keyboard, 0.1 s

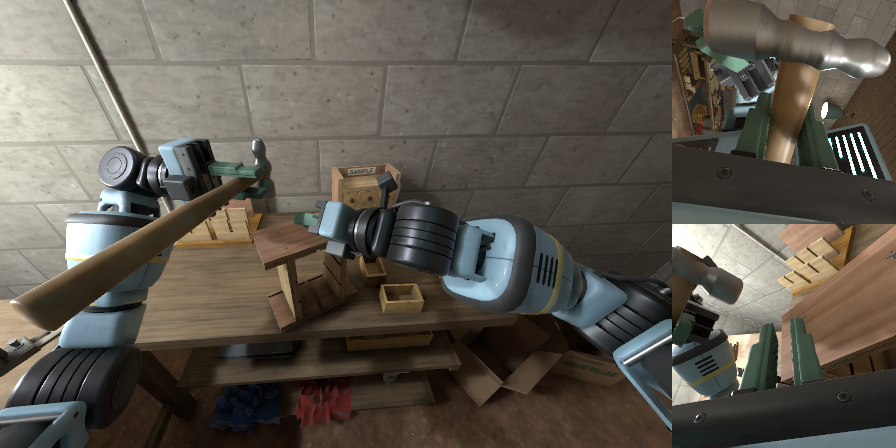R -54 223 334, -75 27 61, 61 64 47, 13. L -123 140 313, 98 -1 -19, -1 -100 0, 23. Base. Head -4 35. Camera 1332, 0 57 82, 100 0 0

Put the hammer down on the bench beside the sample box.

R> a1 r5 s5 k3 q1 j3 L> x23
